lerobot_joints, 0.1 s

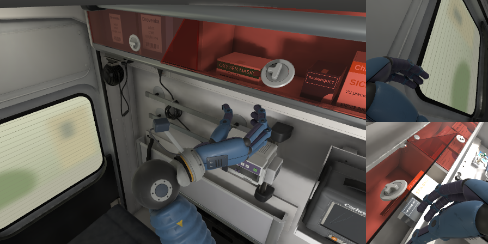R joints 91 56 -33 99 -16 -94 125, 643 -678 1812, 85 -48 23, -50 -86 6, 50, tips 14 10 144, 27 77 143, 6 73 142, -10 74 137. L joints 124 32 -88 65 88 -89 33, 837 247 1600, 0 0 -100, -100 0 0, 116, tips 15 27 139, 23 -111 142, 6 -111 142, -10 -112 137. Torso joints 469. Camera 216 -507 2058, 85 -10 -53, -11 -99 1
{"right_j1.pos": 90.9, "right_j2.pos": 56.0, "right_j3.pos": -33.1, "right_j4.pos": 98.7, "right_j5.pos": -15.9, "right_j6.pos": -94.0, "right_j7.pos": 124.9, "right_grip.pos": 43, "right_thumb_x.pos": 14.4, "right_thumb_y.pos": 10.1, "right_thumb_z.pos": 144.0, "right_index_x.pos": 26.8, "right_index_y.pos": 77.4, "right_index_z.pos": 142.8, "right_middle_x.pos": 6.1, "right_middle_y.pos": 72.7, "right_middle_z.pos": 142.3, "right_ring_x.pos": -10.4, "right_ring_y.pos": 73.7, "right_ring_z.pos": 137.5, "left_j1.pos": 124.3, "left_j2.pos": 32.3, "left_j3.pos": -88.1, "left_j4.pos": 65.4, "left_j5.pos": 87.6, "left_j6.pos": -89.3, "left_j7.pos": 33.1, "left_grip.pos": 100, "left_thumb_x.pos": 15.1, "left_thumb_y.pos": 26.8, "left_thumb_z.pos": 138.8, "left_index_x.pos": 23.0, "left_index_y.pos": -110.9, "left_index_z.pos": 142.2, "left_middle_x.pos": 6.0, "left_middle_y.pos": -110.8, "left_middle_z.pos": 142.1, "left_ring_x.pos": -10.5, "left_ring_y.pos": -111.5, "left_ring_z.pos": 137.5, "t1.pos": 469.0}

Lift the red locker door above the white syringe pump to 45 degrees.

{"right_j1.pos": 86.7, "right_j2.pos": 59.3, "right_j3.pos": -32.9, "right_j4.pos": 107.1, "right_j5.pos": -17.1, "right_j6.pos": -96.6, "right_j7.pos": 127.9, "right_grip.pos": 58, "right_thumb_x.pos": 15.0, "right_thumb_y.pos": -0.9, "right_thumb_z.pos": 143.1, "right_index_x.pos": 23.0, "right_index_y.pos": 83.5, "right_index_z.pos": 142.8, "right_middle_x.pos": 6.1, "right_middle_y.pos": 83.3, "right_middle_z.pos": 142.4, "right_ring_x.pos": -10.4, "right_ring_y.pos": 83.6, "right_ring_z.pos": 137.5, "left_j1.pos": 124.0, "left_j2.pos": 32.2, "left_j3.pos": -87.8, "left_j4.pos": 65.2, "left_j5.pos": 87.3, "left_j6.pos": -89.4, "left_j7.pos": 33.0, "left_grip.pos": 100, "left_thumb_x.pos": 15.1, "left_thumb_y.pos": 26.8, "left_thumb_z.pos": 138.8, "left_index_x.pos": 23.0, "left_index_y.pos": -110.9, "left_index_z.pos": 142.2, "left_middle_x.pos": 6.0, "left_middle_y.pos": -110.8, "left_middle_z.pos": 142.1, "left_ring_x.pos": -10.5, "left_ring_y.pos": -111.5, "left_ring_z.pos": 137.5, "t1.pos": 468.7}
